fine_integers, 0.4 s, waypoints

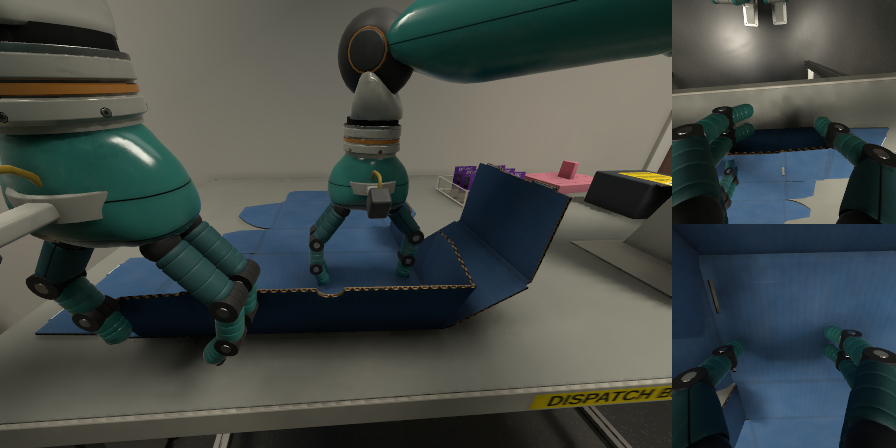R 483 -35 869, 0 1 -100, -6 100 1, 89, tips 0 -54 146, 12 52 147, -12 52 147. L 340 124 909, 6 0 -100, 6 100 1, 65, tips 0 42 141, 12 -40 142, -12 -41 142. Base. Head 0 25. Camera 198 0 1064, 91 0 -42, 0 -100 0
48264,-3483,86891,-1014,31387,196,8894,0,-5388,14559,1151,5205,14705,-1152,5227,14708,33967,12411,90906,940,30757,103,6499,0,4177,14146,1151,-4008,14213,-1151,-4057,14199,0,0,0,3,4363

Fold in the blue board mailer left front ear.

48253,-3573,85247,-953,31454,-98,9225,0,-5176,14626,1151,5805,14705,-1152,5732,14712,37412,12571,91023,2251,30968,72,6896,0,4408,14464,1151,-4253,14535,-1151,-4296,14618,-2,0,1,-13,4363
